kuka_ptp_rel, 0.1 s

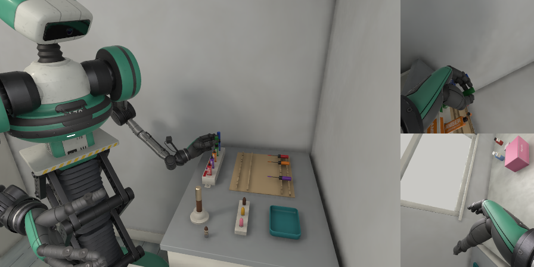R joints 0 10 0 125 32 -35 93, 536 -148 301, 59 79 17, 79 -53 -31, 96, tips 15 -12 123, 21 106 124, 4 106 125, -13 107 122, -28 104 102. L joints -43 12 10 105 81 73 45, 217 514 105, 83 48 29, 52 -86 -4, 16, tips 15 -30 124, 24 -62 125, 6 -60 125, -11 -43 56, -22 -42 51. Torso joints 312. Base. Camera 896 -253 610, -65 64 -42, 72 70 -4

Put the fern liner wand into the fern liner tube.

R: PTP_REL {A1 0.10, A2 -0.05, A3 0.00, A4 0.06, A5 -0.09, A6 -0.14, A7 0.06}
L: PTP_REL {A1 -1.78, A2 0.40, A3 0.18, A4 4.72, A5 4.10, A6 0.37, A7 -6.63}
L: GRIP(21.8)
L: SET_middle({middle_x 0.0, middle_y -2.8, middle_z -0.2})
L: SET_ring({ring_x -0.2, ring_y 1.1, ring_z 2.1})
